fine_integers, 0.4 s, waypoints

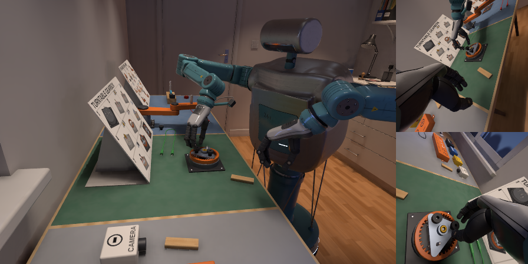R 552 -51 81, 0 0 -100, 95 30 0, 28, tips 15 25 125, 24 69 125, 6 68 125. L 502 250 133, 0 0 -100, -50 87 0, 29, tips 15 -25 124, 24 -69 125, 6 -68 125. Base. Camera 996 563 440, -54 -75 -38, -82 57 5
55196,-5093,8107,-18592,-25323,-5,2826,1503,2518,12453,2374,6879,12493,648,6808,12508,50200,25016,13299,8135,-30323,-49,2860,1533,-2494,12422,2404,-6867,12525,626,-6841,12534,0,0,0

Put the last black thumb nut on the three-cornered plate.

53808,-20106,10238,-23688,-21358,1015,2833,1524,2528,12455,2339,6887,12523,651,6798,12511,50193,24988,13339,8137,-30322,-48,2877,1516,-2494,12416,2405,-6787,12524,623,-6803,12514,1,6,-1
